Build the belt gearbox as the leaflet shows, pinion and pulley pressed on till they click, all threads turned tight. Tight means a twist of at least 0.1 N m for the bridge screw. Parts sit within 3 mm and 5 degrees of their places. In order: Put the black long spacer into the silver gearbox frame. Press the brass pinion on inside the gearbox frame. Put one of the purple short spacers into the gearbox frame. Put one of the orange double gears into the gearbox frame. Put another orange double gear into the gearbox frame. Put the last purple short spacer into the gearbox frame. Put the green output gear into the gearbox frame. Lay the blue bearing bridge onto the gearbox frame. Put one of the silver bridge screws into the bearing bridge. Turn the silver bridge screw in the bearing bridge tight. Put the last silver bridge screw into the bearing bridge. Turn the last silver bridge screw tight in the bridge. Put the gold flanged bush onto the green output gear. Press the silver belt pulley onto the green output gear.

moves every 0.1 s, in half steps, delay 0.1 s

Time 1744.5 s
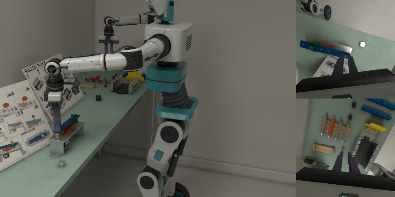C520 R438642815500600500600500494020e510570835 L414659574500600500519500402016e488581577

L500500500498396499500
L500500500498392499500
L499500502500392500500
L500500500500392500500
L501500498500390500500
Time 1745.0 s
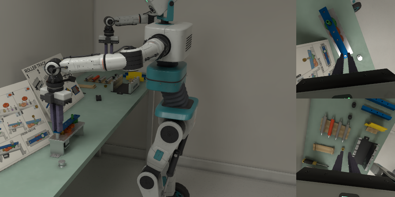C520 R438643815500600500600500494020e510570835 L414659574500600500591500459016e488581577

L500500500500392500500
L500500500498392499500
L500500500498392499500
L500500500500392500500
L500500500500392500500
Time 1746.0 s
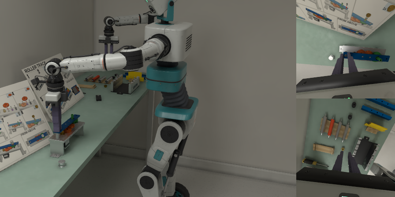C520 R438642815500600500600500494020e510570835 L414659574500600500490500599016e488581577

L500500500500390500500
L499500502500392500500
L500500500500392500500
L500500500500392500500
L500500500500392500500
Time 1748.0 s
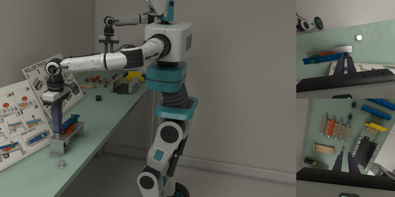C520 R438642815500600500600500494020e510570835 L414659574500600500476500403010e488580577

L500500500500508500500
L500500500500546500500
L500500500500588500500
L499500502500604500500
L499500502500608500500
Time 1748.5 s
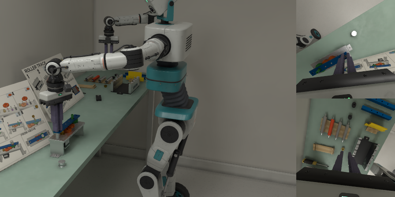C520 R438642815500600500600500494020e510570835 L414659574500600500435500424010e488580577

L499500502500610500500
L501500503500608500500
L501500503501608498500
L501500503501608498500
L503500503501608498500
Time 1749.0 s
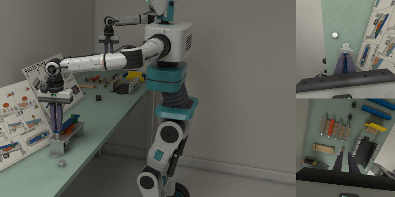C520 R438642815500600500600500494020e510570835 L413659574500600500402500518010e488580577

L503500503501608498500
L504500501501608498500
L506500502501610498500
L506500502501610498500
L506500502501608498500
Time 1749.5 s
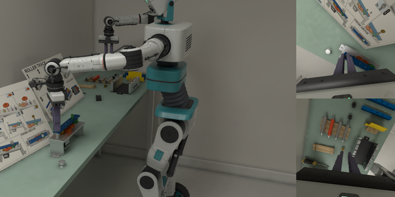C520 R438643815500600500600500494020e510570835 L413659574499600500467500594010e488581577

L506500500499608497500
L506500500499608497500
L507500498499608497500
L505500498501608498500
L505500498500608500500
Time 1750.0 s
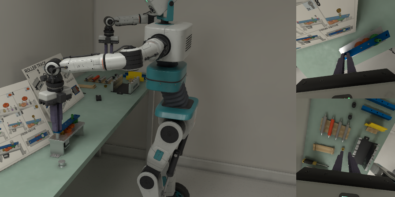C520 R438643815500600500600500494020e510570835 L413659574500600500565500576010e488581577

L505500498498608499500
L503500497498608499500
L504500495498608499500
L503500497498608499500
L501498496498608499500
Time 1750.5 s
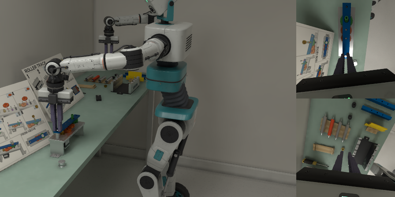C520 R438643815500600500600500494020e510570835 L413659574500600500598500482010e488580577

L501498496500608500500
L501498496500608500500
L501498496500608500500
L499498497500600500500
L499498497500562500500
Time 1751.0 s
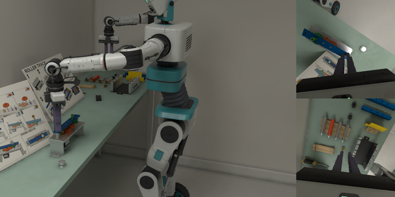C520 R438643815500600500600500494020e510570835 L414659574501600500535500406010e488580577

hold
L499498497499502502500
hold
hold
L498498499498500499510
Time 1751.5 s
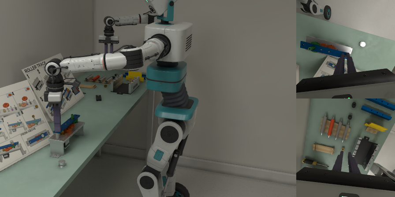C520 R438642815500600500600500494020e510570835 L414659574500600500517500401010e488580577

L498498499498500499506
hold
L498498499499498502500
hold
L502502501
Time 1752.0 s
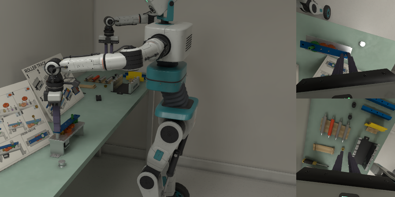C520 R438642815500600500600500494020e510570835 L413659574500600500517500402016e488581577

hold
hold
L500502500500494500500
L500502500500456500500
L500500500500414500500
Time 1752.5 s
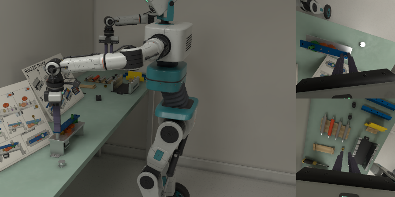C520 R438642815500600500600500494020e510570835 L414659574500600500524500403016e488580577

L500500500500398500500
L500500500500396500500
L500500500500396500500
L500500500500396500500
L500500500500396500500
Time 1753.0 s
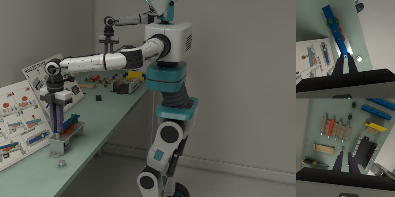C520 R438642815500600500600500494020e510570835 L414659574500600500594500465016e488581577

L500500500500394500500
L500500500500394500500
L500498500500396500500
L500500500500396500500
L500500500498396499500
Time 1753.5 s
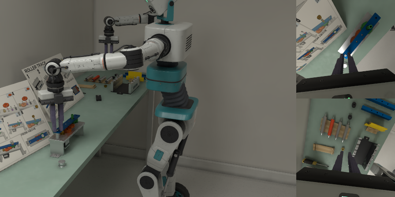C520 R438642815500600500600500494020e510570835 L414659574500600500579500561016e488580577

L500500500500396500500
L499500502500396500500
L500500500500396500500
L500500500500396500500
L502500501500394500500
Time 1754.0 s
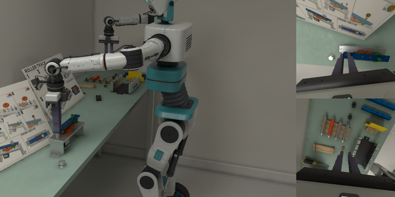C520 R438642815500600500600500494020e510570835 L413659574500600500490500600016e488580577

L502500501500394500500
L500500500500396500500
L500500500500396500500
L500502500500396500500
L500500500500396500500
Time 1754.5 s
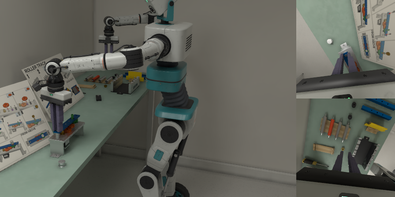C520 R438642815500600500600500494020e510570835 L414659574500600500410500544016e488580577

L500500500500396500500
L500500500500396500500
L500500500500394500500
L500500500499394502500
L500500500499396502500
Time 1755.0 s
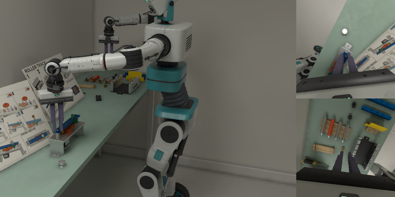C520 R438642815500600500600500494020e510570835 L414659574501600500415500447016e488580577

L500500500500404500500
L498500499500440500500
hold
hold
L500500500500500500484
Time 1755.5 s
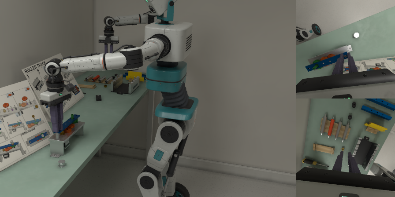C520 R438642815500600500600500494020e510570835 L414659574500600500457500410016e488580577

hold
hold
hold
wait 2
L500500500500508500500
L500500500500546500500
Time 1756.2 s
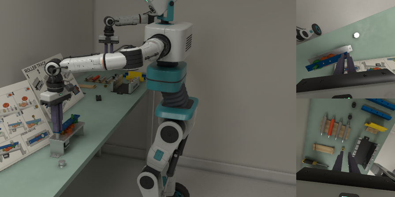C520 R438642815500600500600500494020e510570835 L414659574500600500457500410010e488580577

L500500500500584500500
L500498500500600500500
L499498502500604500500
L501498503500606500500
L501500503500606500500
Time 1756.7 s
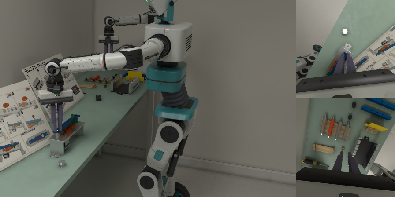C520 R438642815500600500600500494020e510570835 L413659574500600500407500463010e488580577

L502500501501604498500
L502500501501604498500
L504500501501604498500
L504500501501604498500
L504498501501606498500
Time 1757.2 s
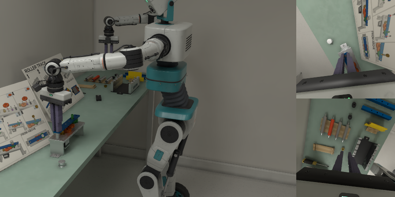C520 R438642815500600500600500494020e510570835 L413659574500600500419500559010e488580577

L504498501500606500500
L504498501500604500500
L504500500499604497500
L504500500499604497500
L503500499500606500500
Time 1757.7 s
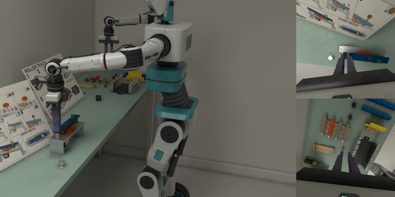C520 R438642815500600500600500494020e510570835 L413659574500600500507500600010e488580577

L500500500500606500500
L500500500500604500500
L499500502500604500500
L501500503500606500500
L501500503500606500500
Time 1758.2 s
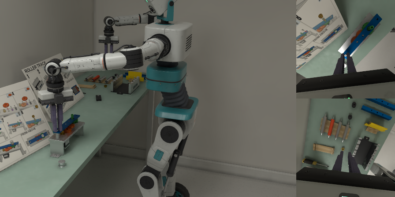C520 R438642815500600500600500494020e510570835 L414659574500600500588500547010e488580577

L502500501500606500500
L502500501501606498500
L502500501501606498500
L503500499500604500500
L503500499500604500500
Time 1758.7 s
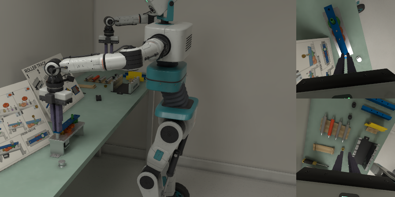C520 R438643815500600500600500494020e510570835 L413659574500600500586500450010e487581577

L503500499500606500500
L501500498500598500500
L501500498500560500500
hold
hold
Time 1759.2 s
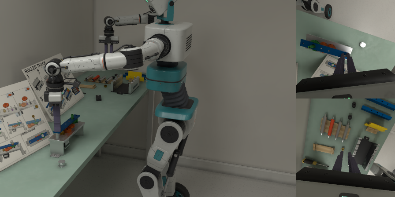C520 R438643815500600500600500494020e510570835 L414659574500600500519500402010e488580577

hold
L501500498498502499510
L501500498498502499508
L500500500500500500500
hold
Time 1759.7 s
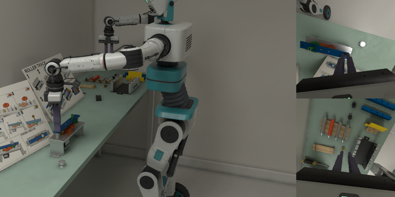C520 R438643815500600500600500494020e510570835 L414659574500600500517500401013e488580577

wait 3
L500500500
hold
hold
L500480500e500486500
L499462504500498500513
L498452523500488500500
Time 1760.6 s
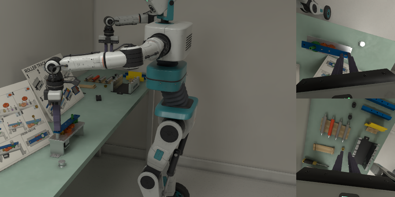C520 R438642815500600500600500494020e510569835 L413656574500600500517500401018e488579577

L497452546500478500500
L493462568500470500500
L493480585500466500500
L492492593500464500500
L491494595500464500500
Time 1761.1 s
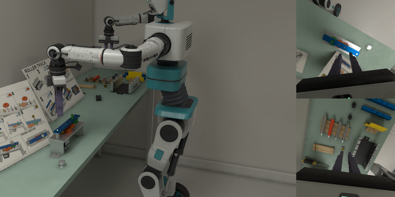C520 R438642815500600500600500494020e510569835 L412647591500600499541500409031e487580578

L491498595501464498500
L489500594501464498500
L491500595500464500500
L492502593500462500500
L494504594500462500500e451526537
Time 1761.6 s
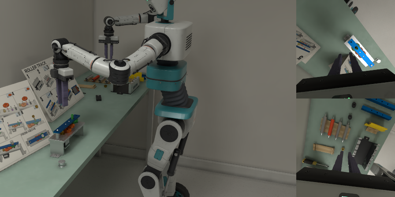C520 R438642815500600500600500494020e510569835 L409646618500600499570499429031e475597584

L494504594500464500500e455504532
L496504595502464501500e457502533
L499506596502464501500e456502537
L502508595500464500500e457502539
L502508595503464499500e455498545
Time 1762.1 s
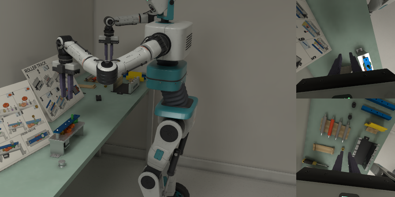C520 R438643815500600500600500494020e510569835 L408647644500600499591500457031e462600594

L504510594503464499500e456496547
L507512593500464500500e460500549
L509512593500464500500e461500551
L511512594502462501500e465502553
L513514593502462501500e466506560
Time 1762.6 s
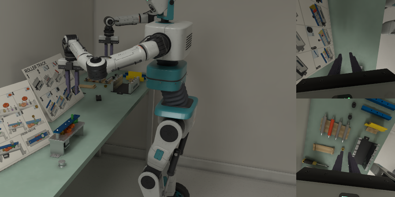C520 R438643815500600500600500494020e510569835 L410651671501600499600499491031e449600608

L516516592500464500500e467502562
L517516590500464500500e471500564
L518516591502464501500e477508566
L521520590502464501500e481516572
L523520590500464500500e484518573
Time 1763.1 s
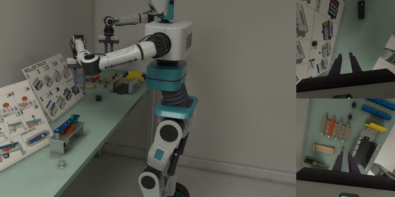C520 R438642815500600500600500494020e510568835 L414655696501600499596500526031e441601626

L526520589500464500500e488516575
L526522589502464501500
L526522587502464501500
L526524587500464500500
L526524587499464502500
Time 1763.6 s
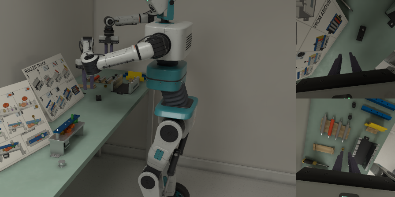C520 R438642815500600500600500494020e510569835 L421661721501600499581500558031e438606648

L526524587501464503500
L526524587502464501500
L525526585502466501500
L523530580502468501500
L521530568502470501500
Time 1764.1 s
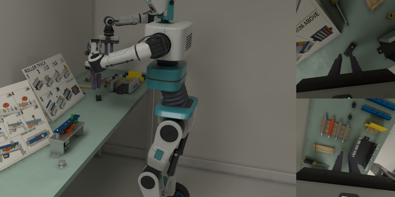C520 R438642815500600500600500494020e510569835 L428668746501600499557500582031e442610671

L512528541501480503500
L504524517501492503500
L500514504502498501500
hold
hold
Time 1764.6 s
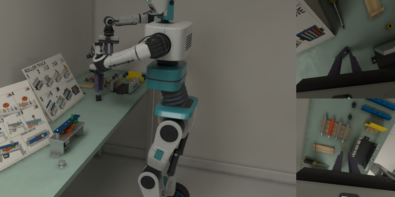C520 R438642815500600500600500494020e510569835 L430674754501600499546500589031e447612681

L500500500
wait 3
L496516500
L491534501e504504501
L493536502
L497526501
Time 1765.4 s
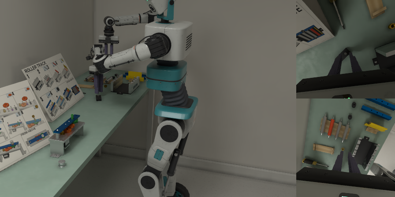C520 R438642815500600500600500494020e510569835 L429678754501600499546500589031e447613681

L500516500
hold
hold
L500498500502500501469
hold
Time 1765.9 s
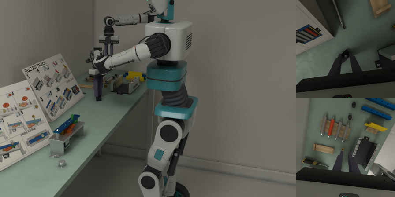C520 R438643815500600500600500494020e510569835 L429682754501600499546500589031e448614681

L500500500
hold
hold
hold
hold
